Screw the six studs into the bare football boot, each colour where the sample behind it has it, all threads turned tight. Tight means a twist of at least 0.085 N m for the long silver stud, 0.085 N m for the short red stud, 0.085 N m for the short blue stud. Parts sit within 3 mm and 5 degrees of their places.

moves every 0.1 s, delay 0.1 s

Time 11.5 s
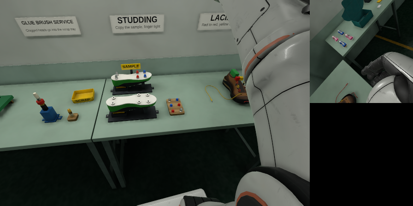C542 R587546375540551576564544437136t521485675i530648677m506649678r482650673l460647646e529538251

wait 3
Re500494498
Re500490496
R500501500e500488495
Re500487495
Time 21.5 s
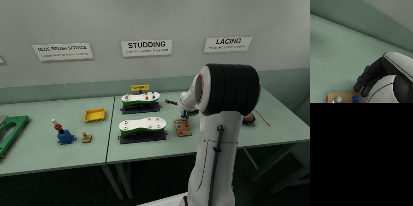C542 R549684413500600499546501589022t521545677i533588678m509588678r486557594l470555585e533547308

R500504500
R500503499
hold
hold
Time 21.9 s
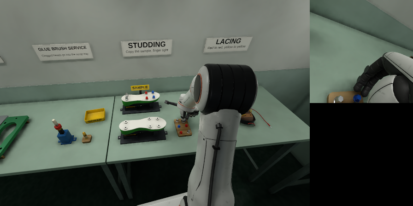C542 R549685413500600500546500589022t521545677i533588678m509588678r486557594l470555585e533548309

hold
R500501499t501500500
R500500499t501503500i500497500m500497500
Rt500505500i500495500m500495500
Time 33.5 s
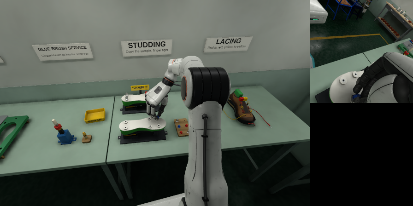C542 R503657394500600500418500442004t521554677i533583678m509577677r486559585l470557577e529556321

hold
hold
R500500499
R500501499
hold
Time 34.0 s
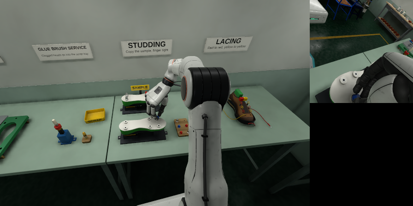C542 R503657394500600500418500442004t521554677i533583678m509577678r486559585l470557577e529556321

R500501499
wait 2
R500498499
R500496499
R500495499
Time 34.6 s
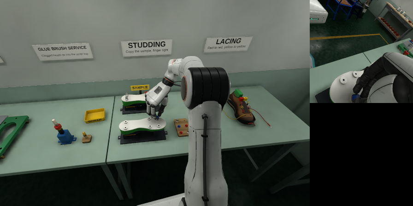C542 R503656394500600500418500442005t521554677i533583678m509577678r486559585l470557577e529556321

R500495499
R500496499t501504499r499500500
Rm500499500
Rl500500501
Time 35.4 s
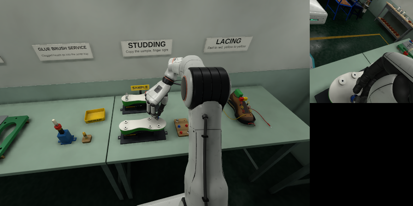C542 R503655394500600500418500442000t521558676i533582678m509576677r486558586l469557578e529556321

Rt500488500i500505500m500512500r501497505l500501504
Rt500489501r500498505l500500504
Rr500500503
Rr500501502
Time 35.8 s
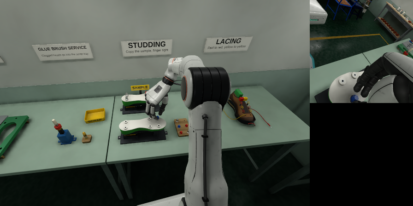C542 R503655394500600500418500442020t521546677i533587678m509588677r486556592l469557582e529556321

Rr500501502l501499501
Rl501499501
Rl501499501
Rl500499501
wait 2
R501500498500510500500
R501501498500522500500
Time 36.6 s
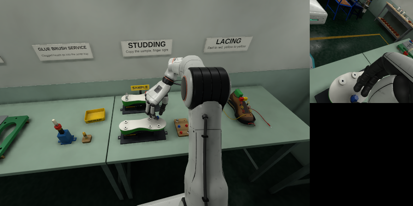C542 R503655394500600500417500444022t521545677i533587678m509588677r486557594l469555584e529555320

R501502497501536500500
R501503497501547500500
R501502497501547500500
R501501497502538501500t500504499i500499500m500498500
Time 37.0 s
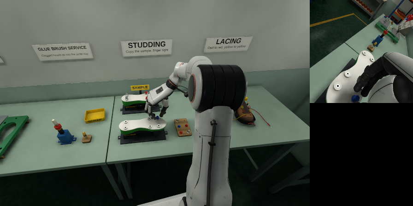C542 R503657394501600498400501497022t521545677i533587678m509588677r486557594l469555584e532546306

R501500498502521501500t500507499i500496500m500496500
R502500498501508500500t500506500
R501499499i500496500m500496500
R500499500501500500500t500503500i500496500m500496500
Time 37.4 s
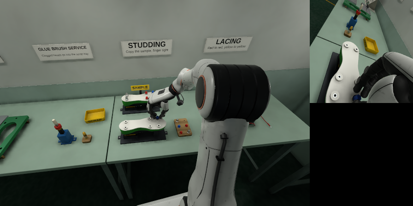C542 R503657393500600499403500524012t522551677i533584678m509584677r486557594l469555584e532544301

Rt500505500i500496500m500496500
Rt500500499i500496500m500496500
Ri500496500m500496500
Rt500499499i500501500m500495500
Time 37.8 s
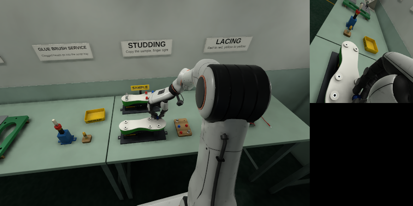C542 R503657393500600500403500524007t522551677i533580678m509580678r486557594l469555584e532544300

Rt500506499i500500499m500500499r500500499
Rt500510498i499498499m500498498r500501496l501501497
Rt501512498i499496499m500497498r500500496l501501496
Rt500508498r500500496
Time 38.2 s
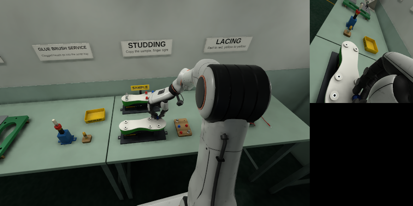C542 R503657393500600500403500524005t522553676i533580678m509580678r486557591l470556583e532544300

Rr500500496l501501496
Rt500508498m500495498r500500496
Rr500501496l501501497
Rt500509497r500501496l500501497
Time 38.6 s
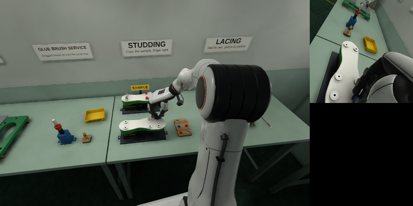C542 R503657394500600500403500524005t522553677i533579678m509580678r486557587l470557578e532544300

R500500498500501500500t501510496i499495498m499495497r500501496l500501497
R500500498500510500500t501511496r499501496l500501497
R500499498500521500500r499501497l500501497
R500499499501531500500r499502498
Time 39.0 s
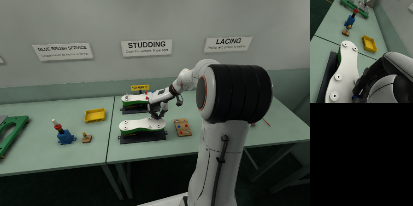C542 R503657393500600499406500534004t521553676i533579677m508579678r486558582l470558574e532542296

R500499499501537500500
R500499498501536500500r500502499
R500499498501530500500
R500499499501527499500
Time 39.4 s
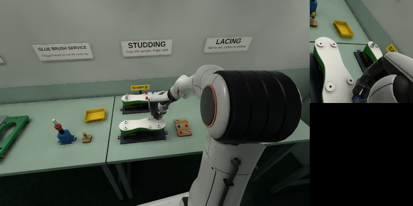C542 R503657393499600499435500576004t521554676i533579677m508580678r486560580l469559573e530538284

R500499499501523499500
R500499499501519499500
R500499500501517499500
R500499500501514500500
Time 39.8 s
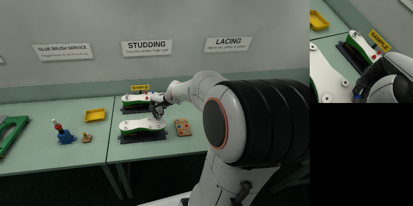C542 R503658393500600499463501593004t521554676i533579678m508580678r486560580l469559573e529538278

R500499500500513500500
R500499500500513500500
R500499500500512500500
R500499499500512500500
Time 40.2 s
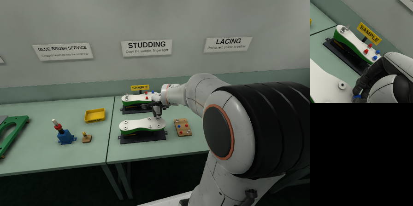C542 R503658393500600500483500598004t521554676i533579677m508580678r486560580l469559573e529537276

R500499499500513500500
R500499499500514500500
R500499499500516500500
R500499500500519499500
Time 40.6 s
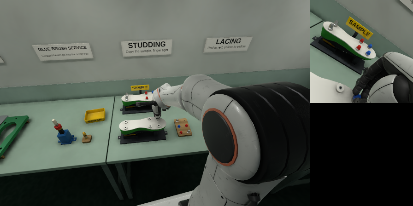C542 R503658393499600500503500600004t521554676i533579678m508580678r486560580l469559573e528537276

R500499500500522499500
R500499500500528500500
R500499500499535500500
R500499500499540500500
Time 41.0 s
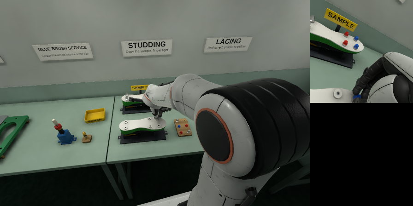C542 R503657393499600500540500592004t521554676i533579678m508580678r486560580l469559573e525538280

R500499500500545499500
R500499500499548499500
R500500500499551500500
R501500500499552500500
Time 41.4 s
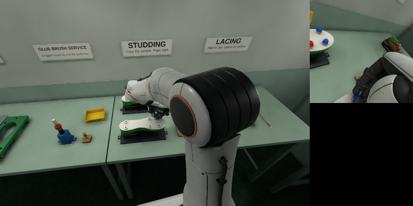C542 R503657394500600501589500546003t521554676i533579677m508578677r486560580l469559573e515543295

R501501499498553500500t501509498m501499500
R501501499498553500500
R501501499498553501500t501508498i500498499m500500501l500500501
R502502499499554501500t501509497i500497499m500499499
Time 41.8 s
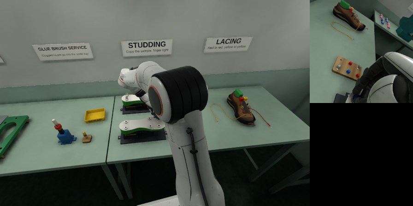C542 R503657394501600501595500469002t521554676i533578677m509578677r486560580l469559573e509554314

R502502499499553501500
R502502498499553502500t502508498m500499500r500500501
R502502498499553502500
R502502498499553502500
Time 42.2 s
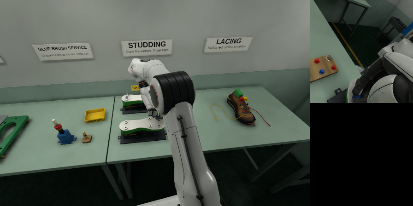C542 R503657394502600501544500410002t521554676i534577677m509578677r486560581l469559573e513564327

R501502498499552502500
R501501498500547503500t501505499i499499500
R501501497500535503500t500501500i500499500m500499500
R501501497500524502500t500499500i500501500m500501500
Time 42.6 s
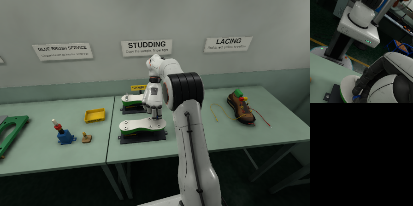C542 R503657394502600500474500404002t520554677i533577677m509578677r486560581l469559574e521564329

R500501498500511502500t501499500i500502500m500502500
R500501499500503502500t501499499i500504500m500503500
Rt501498499i500504500m500504500
Rt501493499i501509500m500509500r500499503l500499502
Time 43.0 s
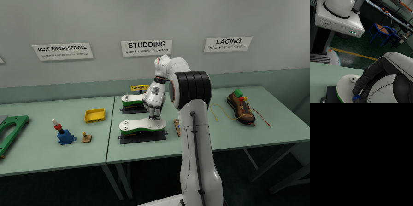C542 R503657394501600499460500409007t520552676i533580677m509580677r486560581l469559574e523563329

Rt502492501i500508501r500497505l501497504
Rt501494501i500505501m500505501r500496506l500499503
R500499499500497501500t501499501r500496505l502497505
R500500499500488501500t500501500r500498504l502497504
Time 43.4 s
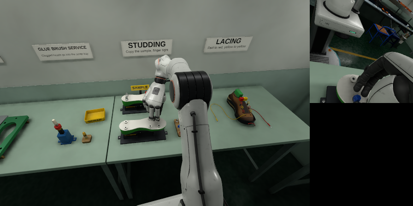C542 R503657394500600499460500408023t521544677i534588678m509588678r486557587l469557577e523563329

R500500499501475500500r500500503l502498504
R499499499501461499500r500500502l500500503
R499499499500451499500r500501502
R499499499499448499500r500501502l500500502
